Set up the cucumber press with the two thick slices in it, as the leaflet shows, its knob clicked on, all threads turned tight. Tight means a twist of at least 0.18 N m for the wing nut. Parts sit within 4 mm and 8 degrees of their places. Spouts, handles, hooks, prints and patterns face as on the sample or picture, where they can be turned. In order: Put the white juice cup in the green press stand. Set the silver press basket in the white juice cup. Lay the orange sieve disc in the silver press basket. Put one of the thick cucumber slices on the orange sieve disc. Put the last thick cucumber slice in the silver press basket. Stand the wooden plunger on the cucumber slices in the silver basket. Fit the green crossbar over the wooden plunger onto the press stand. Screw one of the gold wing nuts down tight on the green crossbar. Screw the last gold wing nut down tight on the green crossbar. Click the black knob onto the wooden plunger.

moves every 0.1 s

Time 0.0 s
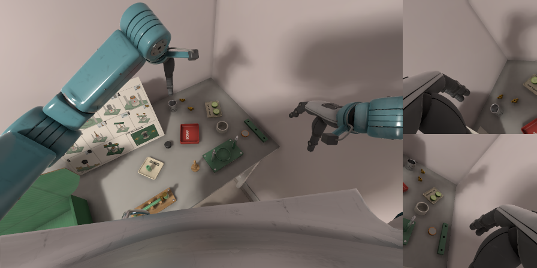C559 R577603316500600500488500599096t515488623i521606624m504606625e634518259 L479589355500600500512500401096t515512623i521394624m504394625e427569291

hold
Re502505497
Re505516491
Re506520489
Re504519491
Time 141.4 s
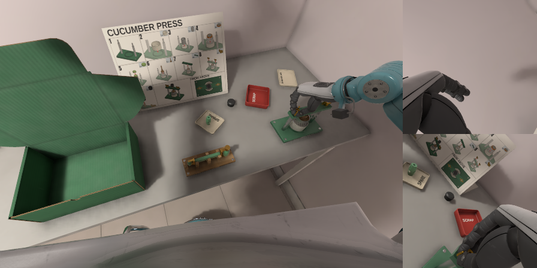C559 R580606336500600499453500588001t515538623i521549623m504560625e627570254 L472488359505590543489543411096t515512623i521394624m504394625e424509293

R501499503500527500500
R501499503500527500500i498481489m500482491
R502499504500527499500t509539476i498483490
R502499504500527499500
R503499503500528500500
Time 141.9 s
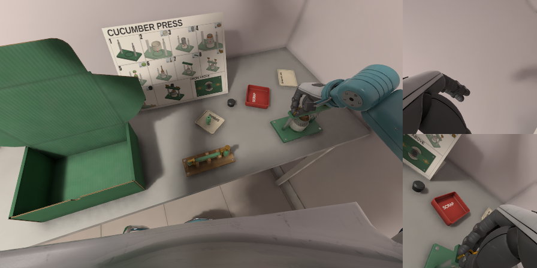C559 R580606337500600499503501600001t511538623i521546622m506562625e621578257 L472488359505590543489543411096t515512623i521394624m504394625e424509293

R503499503501528500500t511540476i498486492m499480490
R503499503501528500500
R504499502500524500500t514540475i499488493m499479489
R504499502500517499500i499490494
R505499501500513499500
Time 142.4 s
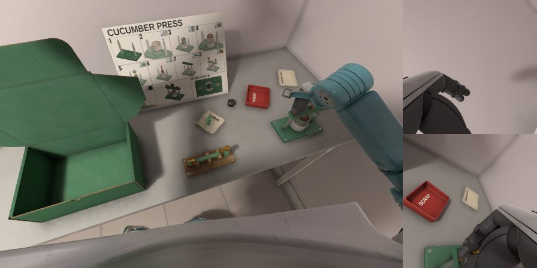C559 R579606337500600500542500591000t508538623i520543620m506563625e613585262 L472488359505590543489543411096t515512623i521394624m504394625e424509293

R505499501500511500500
R505499501499511500500t518540475i500492496m500477488
R501500500500499500500
hold
Rt521541474i500493496m503482491
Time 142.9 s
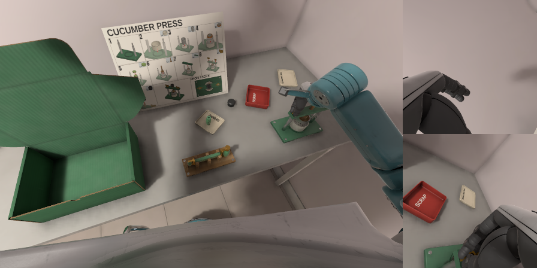C559 R578606338499600501545500589000t507538622i520543621m501562625e611586263 L472488359505590543489543411096t515512623i521394624m504394625e424509293

hold
Rm503479489
Rt516532484i500493497m501482492
Rt506511497i500497499m501493498
R503499499t501500500i500501500m501500500
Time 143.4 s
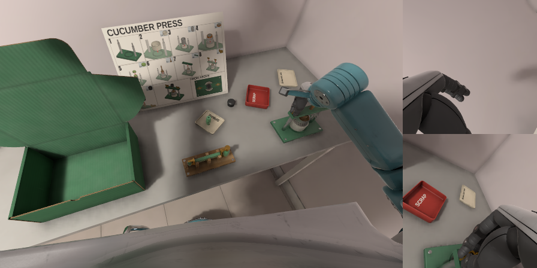C559 R579606338499600500546500589001t508538623i520544622m503563625e611586263 L472488359505590543489543411096t515512623i521394624m504394625e424509293

Rt500499500i500502500m500501500
R502498499t500499500i500502500m500502500
R500494501t501499499i500503500m500502500
R496491504t502494500i500509501m500505500
R484494513500499500500t506487500i500520502m500511499
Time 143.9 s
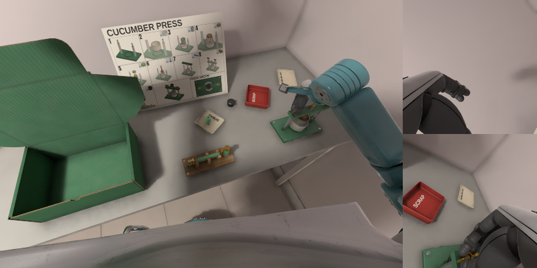C559 R578604338500600500547500588010t507533623i520549622m503567626e610585265 L472488359505590543489543411096t515512623i521394624m504394625e424509293

R471500522500497500500t509481500i500524503m500515499
R462508530500496500500t510481500i501522503m501514500
R459513532500495500500t503490501m501507501
R459516532500493500500t500498501m500501500
R459518532501493500500t499503501i500502500m500497500
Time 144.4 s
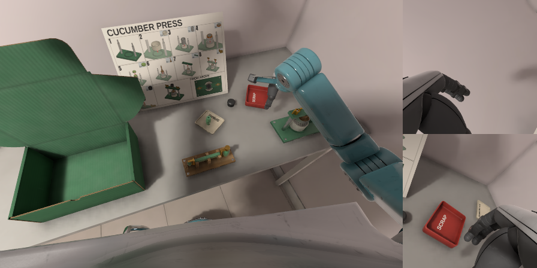C559 R560609353500600499540501592053t515512624i521577626m504583625e595588279 L472488359505590543489543411096t515512623i521394624m504394625e424509293

R459519532501493500500i500501500m500496500
R459519532500493500500
R461520530500494500500
R465520527501495500500
R476519519
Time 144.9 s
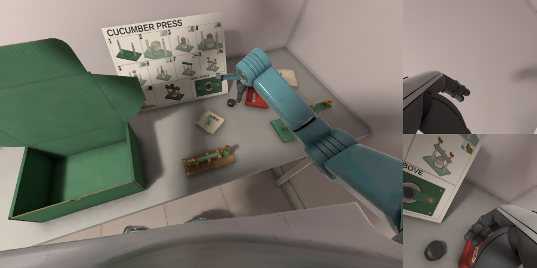C559 R541618368501600499530501595049t515515624i521578626m504579625e577587290 L472488359505590543489543411096t515512623i521394624m504394625e424509293

R487516511501498501500
R494510505
hold
hold
hold
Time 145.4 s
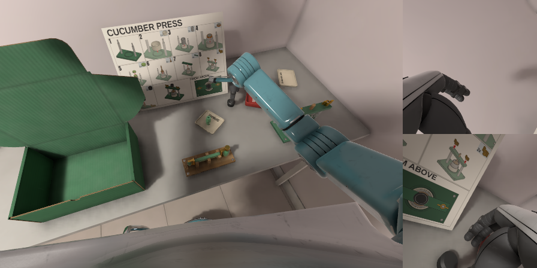C559 R535623372500600500528500596049t515515625i521578626m504579625e573587291 L472488359505590543489543411096t515512623i521394624m504394625e424509293

R499507499500501500500
R497514498500502500500
R497519498
R498519499e500503497
R499516500
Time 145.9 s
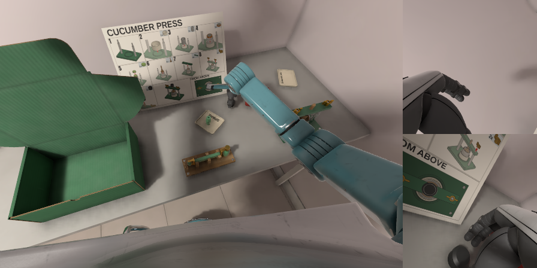C559 R534631371500600500529500596049t515515625i521578626m504579625e572588290 L472488359505590543489543411096t515512623i521394624m504394625e424509293

R500511500
R500505500
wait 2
Rt500503500i500497500m500497500
Rt500505500i500495500m500495500
Ri500494500m500495500
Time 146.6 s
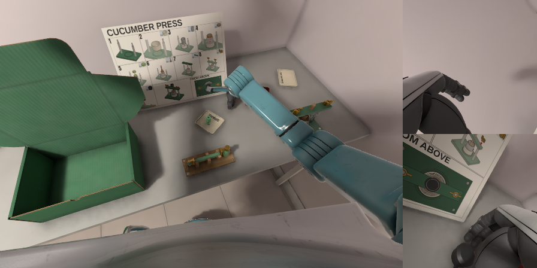C559 R534633371500600500529500596044t515517625i521576626m504576625e572589289 L472487359505590543489543411096t515512623i521394624m504394625e424509293

Rt500504500i500494500m500495500
Rt500504500i500494500m500495500
Rt500504500i500494500m500495500
Rt500505500i500494500m500495500
Rt500502500i500496500m500495500
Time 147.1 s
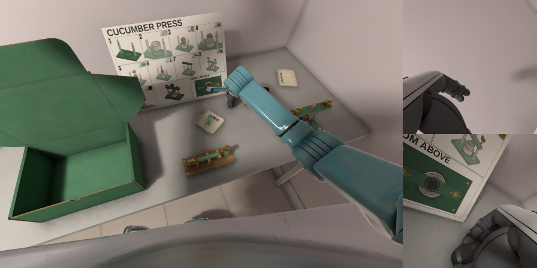C559 R534633371500600500529500596031t515522625i521567626m504569625e572589289 L472487359505590543489543411096t515512623i521394624m504394625e424509293

Rt500500499i500499500m500495500
Rm500494500
Rt500507499i500494499m500499499
Rt501513498i500491498m500499499
R500499500t501514498
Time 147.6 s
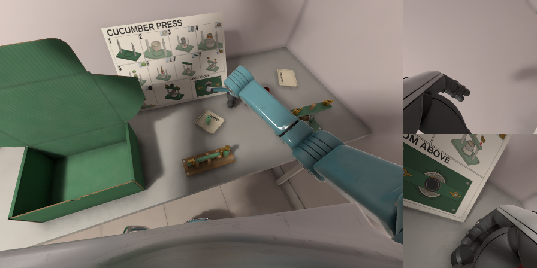C559 R534633371500600500529500596028t515522624i521565626m504566626e572588289 L472487359505590543489543411096t515512623i521394624m504394625e424509293

R500493500t501512498m500498499
R502485499
R508475496m500497499
R516467492
R526465487
